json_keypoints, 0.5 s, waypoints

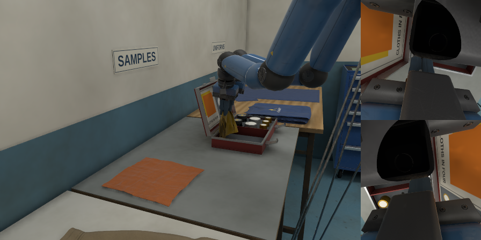R 529 -226 148, 9 26 -96, 98 16 13, 3. L 519 -162 148, 16 -22 -96, -98 -15 -13, 5. Base. Camera 0 891 457, 56 -78 -28, -82 -57 -3
{"right": {"points": [519.1, -257.1, 263.1, 518.0, -227.6, 146.2, 540.6, -224.0, 149.2]}, "left": {"points": [499.9, -136.1, 263.7, 507.0, -163.9, 146.6, 531.4, -160.1, 149.8]}, "base": [0.0, 0.0, 0.000]}

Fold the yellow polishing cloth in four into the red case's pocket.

{"right": {"points": [519.6, -256.8, 260.2, 520.2, -228.0, 143.3, 539.9, -225.0, 145.9]}, "left": {"points": [501.2, -136.2, 259.6, 506.3, -164.1, 142.2, 532.8, -160.0, 145.5]}, "base": [0.1, 0.2, 0.000]}
